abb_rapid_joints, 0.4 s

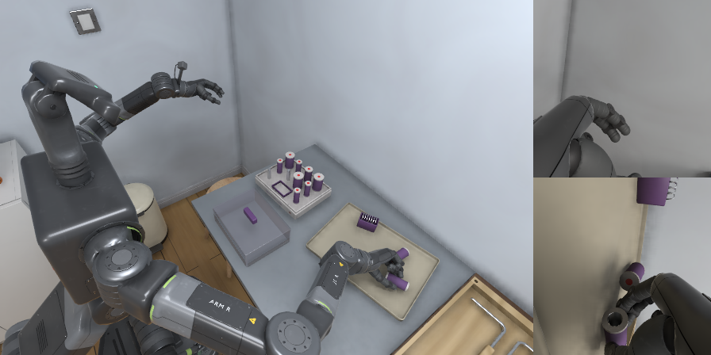R joints 88 61 -102 85 14 -47 28, 638 -506 23, 28 -77 -58, 94 34 0, 25, tips 15 26 125, 24 66 126, 6 66 125, -10 40 66, -21 39 60. L joints 39 64 -12 115 44 -64 100, 583 362 222, 62 -53 -58, -65 -76 0, 45, tips 15 -17 124, 24 -77 125, 6 -77 125, -10 -40 66, -21 -39 59. Torso joints 189. Base. Camera 118 -588 823, 42 56 -71, 80 -59 0
T_ROB_R: MoveAbsJ [87.7,61.2,-101.9,84.8,14.3,-47.5,28.3], vmax, fine, tool0;
T_ROB_R: g_MoveTo 24.9;
T_ROB_R: Set_thumb [15.2,26.2,124.7];
T_ROB_R: Set_index [23.6,66.4,126.0];
T_ROB_R: Set_middle [6.3,65.8,125.3];
T_ROB_R: Set_ring [-10.1,40.1,66.1];
T_ROB_R: Set_little [-21.3,39.2,59.6];
T_ROB_L: MoveAbsJ [39.4,63.8,-11.7,115.0,43.5,-64.0,99.9], vmax, fine, tool0;
T_ROB_L: g_MoveTo 45.0;
T_ROB_L: Set_thumb [14.6,-16.6,124.5];
T_ROB_L: Set_index [24.0,-76.7,125.4];
T_ROB_L: Set_middle [5.9,-76.6,125.3];
T_ROB_L: Set_ring [-10.1,-40.3,66.0];
T_ROB_L: Set_little [-21.5,-38.9,59.4];
Set_torso [189.4];
Set_base [0.0,0.0,0.0];

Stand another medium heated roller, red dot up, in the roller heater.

T_ROB_R: MoveAbsJ [87.7,61.1,-101.9,84.9,14.3,-47.6,28.3], vmax, fine, tool0;
T_ROB_R: g_MoveTo 7.8;
T_ROB_R: Set_thumb [16.1,34.8,122.5];
T_ROB_R: Set_index [22.6,60.4,123.9];
T_ROB_R: Set_middle [6.2,63.9,123.5];
T_ROB_R: Set_ring [-10.0,40.1,61.3];
T_ROB_R: Set_little [-20.4,39.2,56.4];
T_ROB_L: g_MoveTo 44.6;
T_ROB_L: Set_index [23.9,-76.1,125.4];
T_ROB_L: Set_ring [-10.1,-40.3,66.1];
T_ROB_L: Set_little [-20.7,-39.1,58.9];
Set_base [-0.1,-0.1,0.0];
